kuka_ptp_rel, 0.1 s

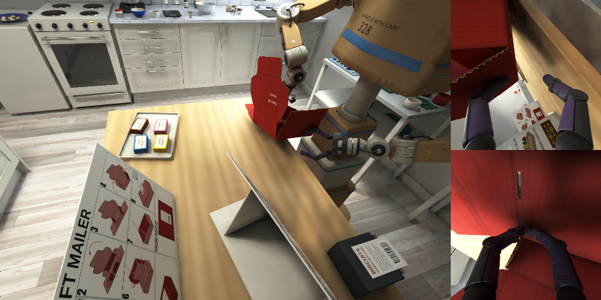R joints 71 8 -113 88 -61 -41 83, 392 -115 869, 38 -3 -92, 7 100 0, 0, tips 0 -9 146, 0 6 145. L joints -9 39 -43 104 3 -2 4, 353 140 919, 70 -62 -35, -3 46 -89, 58, tips 0 38 147, 0 -36 146. Torso joints 639. Base. Camera 859 628 1465, -25 -67 -70, -96 28 6

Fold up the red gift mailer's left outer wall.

R: PTP_REL {A1 0.00, A2 0.04, A3 -0.01, A4 0.05, A5 0.02, A6 -0.02, A7 0.00}
R: GRIP(0.6)
L: PTP_REL {A1 1.01, A2 -1.04, A3 -1.19, A4 1.39, A5 -0.12, A6 -5.06, A7 -3.17}
L: GRIP(61.5)
